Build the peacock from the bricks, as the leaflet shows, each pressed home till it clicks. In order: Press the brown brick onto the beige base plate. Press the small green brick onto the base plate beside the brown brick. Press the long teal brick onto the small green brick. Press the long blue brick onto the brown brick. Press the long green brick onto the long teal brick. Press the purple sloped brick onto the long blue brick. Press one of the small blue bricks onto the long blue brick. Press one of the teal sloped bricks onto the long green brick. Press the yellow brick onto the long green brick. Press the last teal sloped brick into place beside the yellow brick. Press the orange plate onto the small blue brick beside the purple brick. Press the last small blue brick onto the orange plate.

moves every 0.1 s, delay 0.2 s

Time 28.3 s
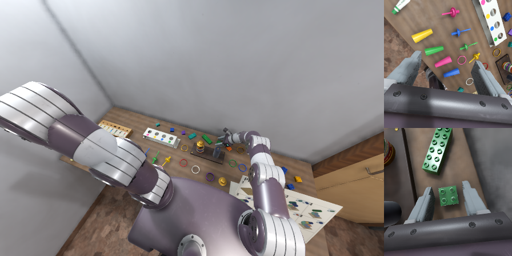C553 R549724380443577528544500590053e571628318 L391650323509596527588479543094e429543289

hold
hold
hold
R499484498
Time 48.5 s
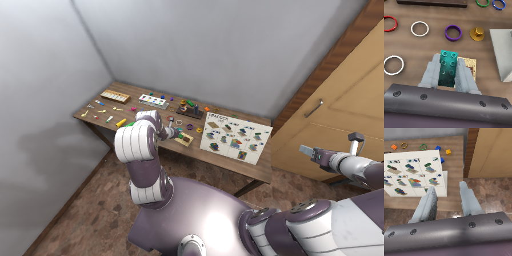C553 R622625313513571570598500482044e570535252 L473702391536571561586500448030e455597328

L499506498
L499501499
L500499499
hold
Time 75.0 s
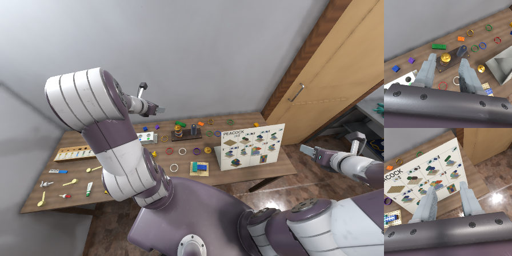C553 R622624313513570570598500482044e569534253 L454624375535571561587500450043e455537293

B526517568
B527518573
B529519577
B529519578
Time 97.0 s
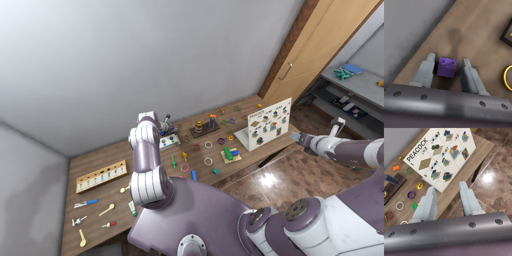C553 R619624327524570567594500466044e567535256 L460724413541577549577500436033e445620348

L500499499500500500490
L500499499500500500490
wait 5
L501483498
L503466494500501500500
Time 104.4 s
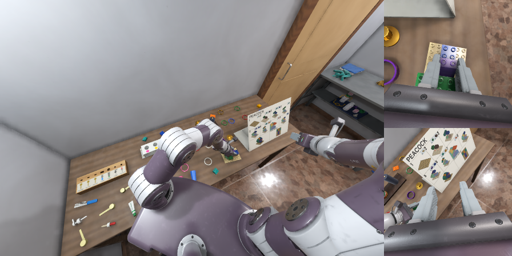C553 R619624328524571567594500466044e566535256 L571712352563576516524500403031e512606322

hold
L499497500
L499487500
L497476499
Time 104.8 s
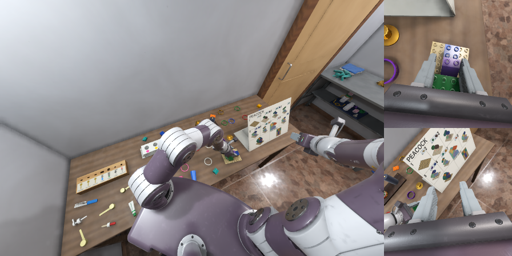C553 R619624327524570567594500466044e566535256 L571713351562577515524500403043e513606322

L491471497
L486473496
L490483497
L496494498
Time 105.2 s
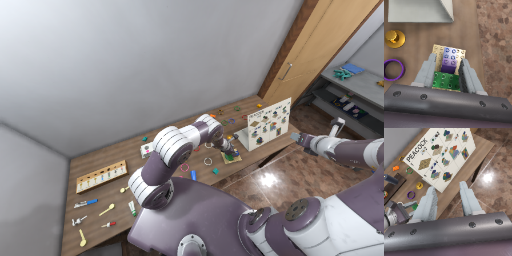C553 R619624327524570567594500466044e566535256 L569703351562577516524500403043e511598321

hold
hold
L483499505500498500500
L466499510500496499500
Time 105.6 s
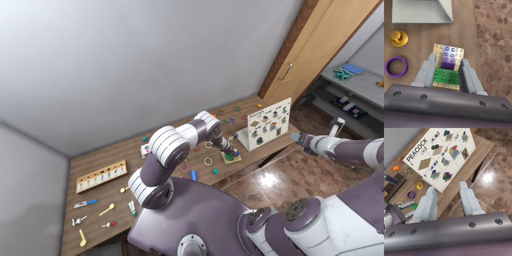C553 R619624328524571567594500466044e566535256 L568700350562577516524500403043e509593320

L454499515500495499500
L448500517501494499500
L446500518501493499500
L446500518501493500500
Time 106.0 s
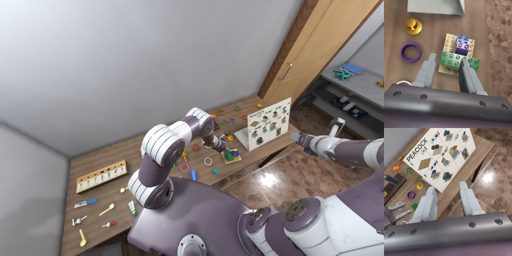C553 R619624327524570567594500466044e566535256 L553700356562576519530500405043e502591324

L446500518501494500500
L445500518501494500500
L445500517500493500500
L445499518500493499500e464499514
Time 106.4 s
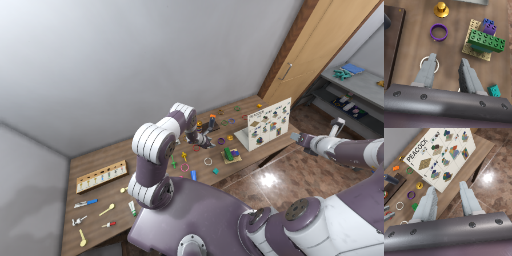C553 R619624327524570567594500466044e567535256 L530700363561575526539501408043e488590329

L445499518501494499500e462500513
L445500518501494500500e462501510
L445500518501493500500e462501507
L445500518500493500500e462502505
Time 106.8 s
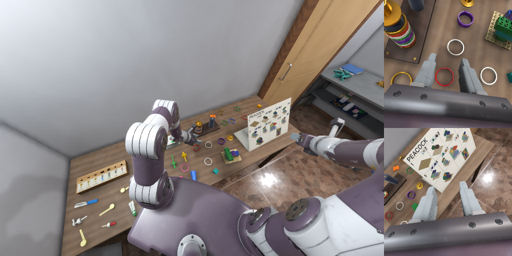C553 R619624327524570567594500466044e567535256 L507700371559574532547500412043e472590335

L445500518500493500500e462503504
L444499518501493500500e462503503
L445499517501494500500
L445500517500494500500
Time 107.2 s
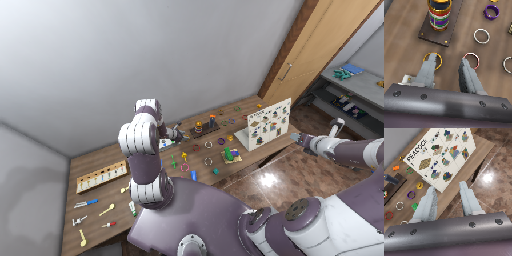C553 R619624327524570567594500466044e567535256 L484700379557573538556500417043e455591337

L445500518500493500500
L446499518501493500500
L446501517501493500500
L446504517501493500500
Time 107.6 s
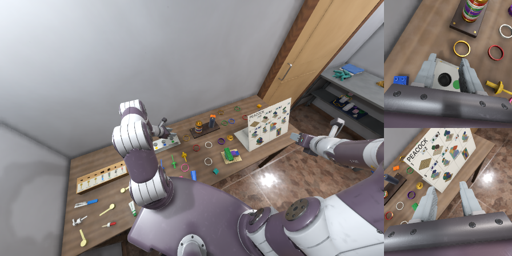C553 R619624327524570567594500466044e567535256 L460700387554572544563500423043e440593338

L449513516501493500500
L456522514501494500500
L472525509500495500500
L488522504500496500500
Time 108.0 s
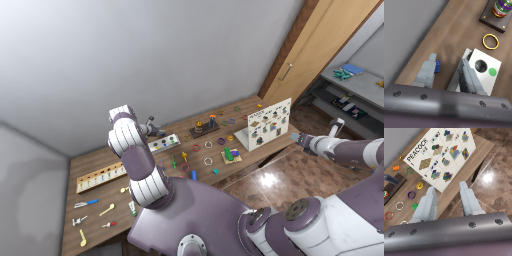C553 R619624328524570567594500466044e567535256 L438705394550571550570500429043e427600337

L497513501
L500504499501499501500
hold
hold
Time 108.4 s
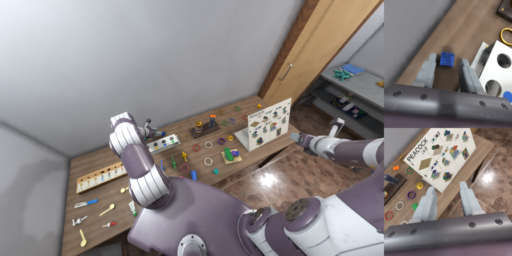C553 R619624327524571567594500466044e568535256 L433712396548571552573499432043e423611337

hold
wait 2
L502498499
hold
hold
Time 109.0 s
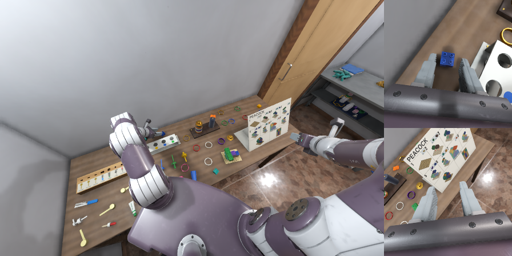C553 R619624327524571567594500466044e567535256 L433713396548571552574500432043e423611337

hold
L505505504
L510511510
L513514512
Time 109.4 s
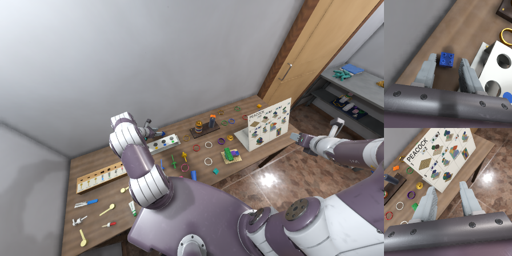C553 R619624328524570567594500466044e567535256 L433713397548571552574500432043e423611337

L512514511
L507514506
L502514501
L500511499
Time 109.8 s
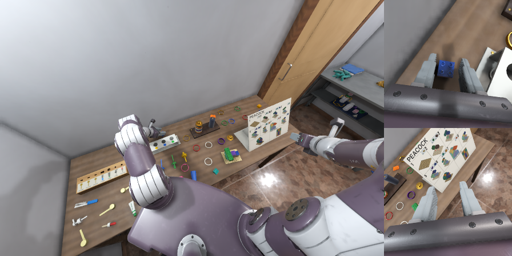C553 R619624327524571567594500466044e567535256 L438719401548571552573500432043e427618340

L500506498
L500502499
hold
hold
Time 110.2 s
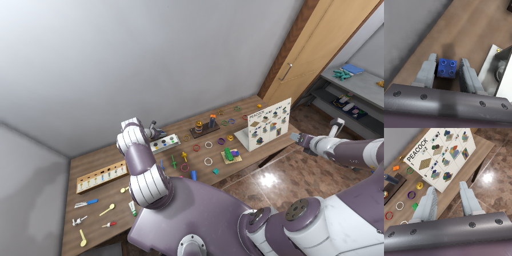C553 R619624327524570567594500466044e567535256 L439724402548571552573500432043e427623340

L500498499500500500460
L500498499500500500460
L500499499500500500468
L501499499
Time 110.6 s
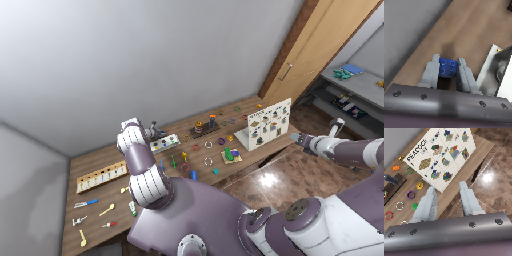C553 R619624327524570567594500466044e567535256 L438724402548571552574500432031e427623340

hold
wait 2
L501483498
L502467495
L507459484500503500500
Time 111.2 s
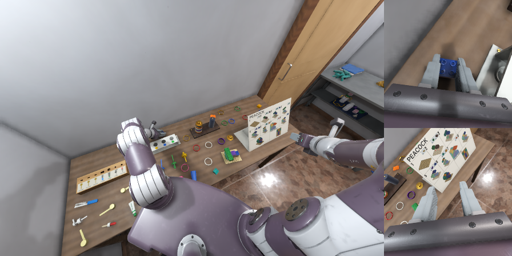C553 R619624327524570567594500466044e567535256 L439723401548571552574500432030e427623340

L514459472500505500500
L520463464500506499500
L525469460500507499500
L533476463499507499500
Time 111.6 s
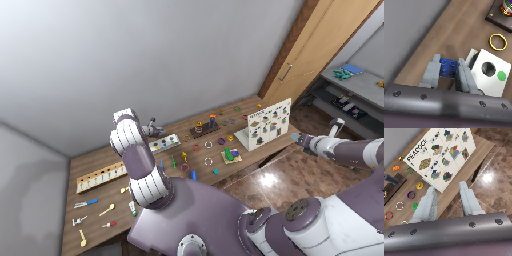C553 R619624327524570567594500466044e567535256 L442707394549571551571501430030e428606338

L542482467499507499500
L548487473500507499500
L551492479500506499500
L554496483500506500500
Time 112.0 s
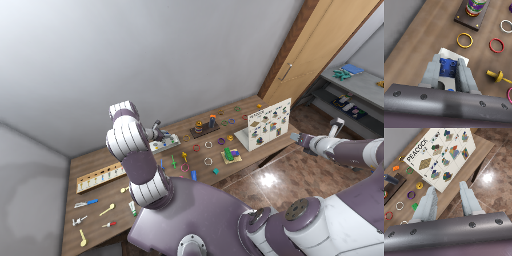C553 R619624328524570567594500466044e567535256 L457697379554571546564500423030e434591333

L555498486500507500500
L555498487500507499500
L555499487500506499500
L555499487500506499500
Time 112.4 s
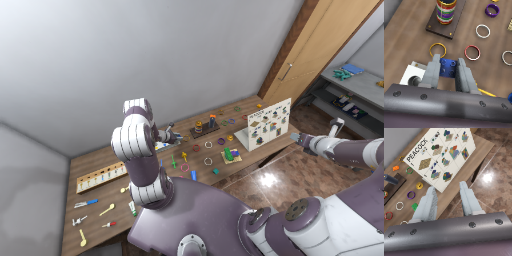C553 R619624328524570567594500466044e567535256 L480696373557571540557500418030e447587333

L555498487500506499500
L554498487500506499500
L555498488501506499500
L554499488501506499500
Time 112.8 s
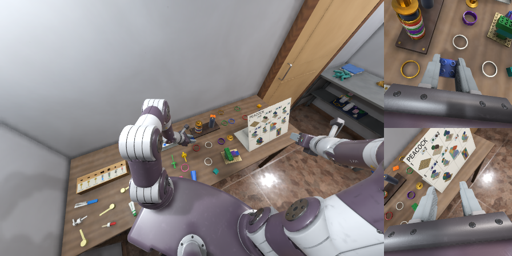C553 R619624327524570567594500466044e567535256 L503696367561571535550500413030e464587333

L554499487500506499500
L554498487500506499500
L555498487500506500500
L554498487500506500500
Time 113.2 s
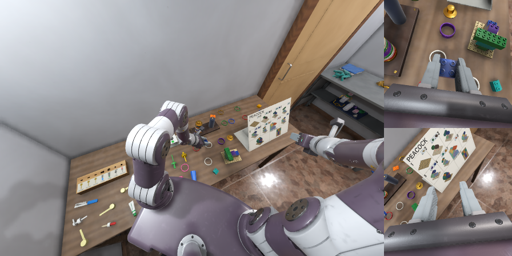C553 R619624327524571567594500466044e567535256 L526696362564571530542500409030e481588330

L553499487500506499500
L553499488500506499500
L553500488500506499500
L553505488500506499500
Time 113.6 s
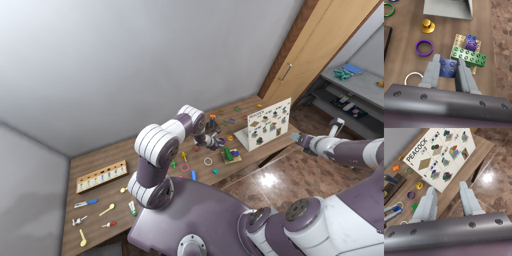C553 R619624327524570567594500466044e567535256 L549696357566571524534500406030e495589325

L549510488500506499500
L534514491500505500500
L518515495500503500500
L506510498500502499500
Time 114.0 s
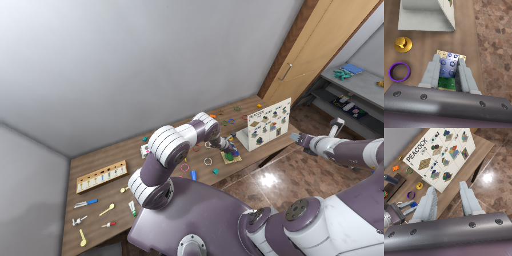C553 R619624327524570567594500466044e567535256 L569699353568571519527500404030e508595321

hold
hold
hold
hold
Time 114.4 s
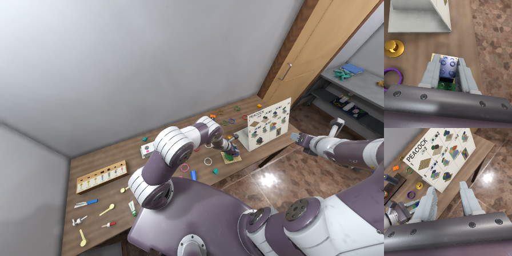C553 R619624327524570567594500466044e567535256 L574704352569571517524500403030e511600321

hold
hold
L498499500
hold
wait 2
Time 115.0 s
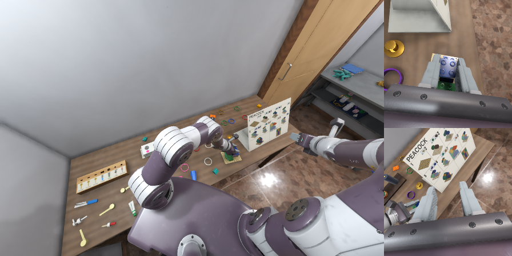C553 R619624327524570567594500466044e567535256 L574704352569571517524500403030e511600321

L512503499
L524507499500501500500
L518510499
L505511499
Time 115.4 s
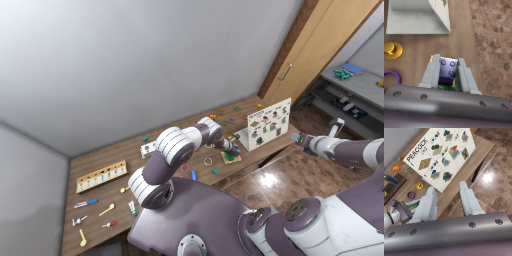C553 R619624327524570567594500466044e567535256 L577705352569571516523500403030e512602321

L498510500
L497507500
L498504499
L499503499
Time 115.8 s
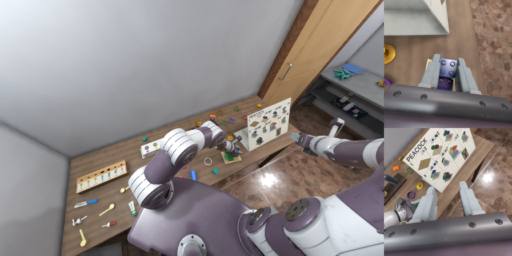C553 R619624327524570567594500466044e566535256 L580710352569571516523500403030e514607321

hold
hold
hold
hold
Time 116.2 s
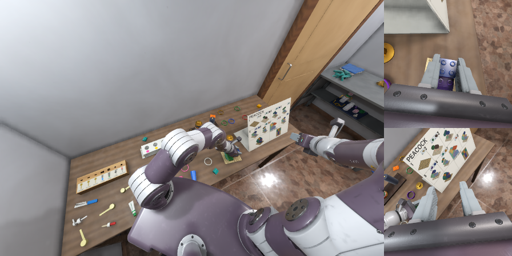C553 R619625327524570567594500466044e566535256 L580711352569571516523500403030e514609321

hold
L498500500
L498501500
L499501499
L499502499
L499504500
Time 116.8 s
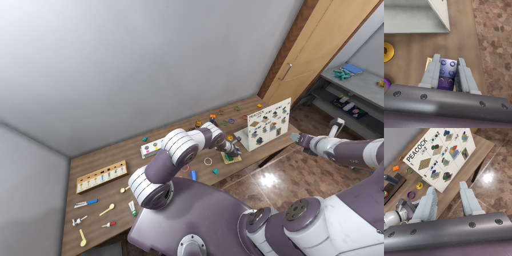C553 R619624327524570567594500466044e567535256 L580712352569571516523500403030e514609321

L500506500
L500509500
L500511500
L500511499
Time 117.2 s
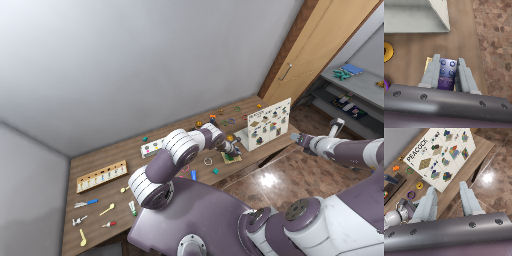C553 R619624328524570567594500466044e567535257 L580713352569570516523500403030e515611321

L500512499
hold
hold
L499508499
L498504499
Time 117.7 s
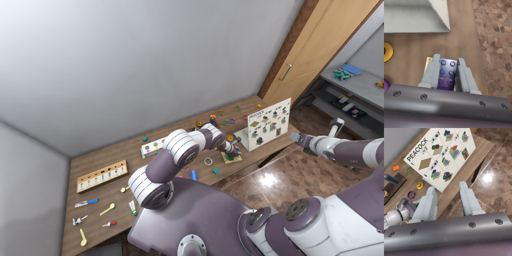C553 R619624328524570567594500466044e568535258 L581713353569570516523500403030e516612322

L498502499
L498500499500500501513
hold
L497500498500500500500
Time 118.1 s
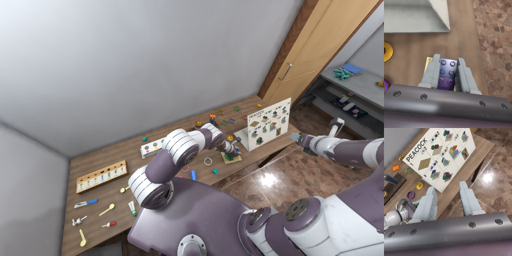C553 R619625328524571567594500466044e567535257 L580713352569571516523500403030e514611321

L499499499
L499497499
L498488499
L497477499
